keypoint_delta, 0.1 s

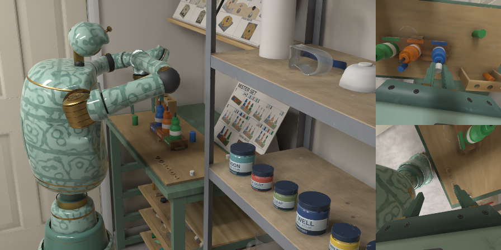R -186 639 1901, 1 100 -2, 97 -1 23, 74. L -130 685 2224, -1 100 -1, -26 0 97, 17. Base. Camera 873, 0 35 94, 100 0 0

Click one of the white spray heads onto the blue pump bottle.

R500500500 L499497500503499494499499507 B500500500
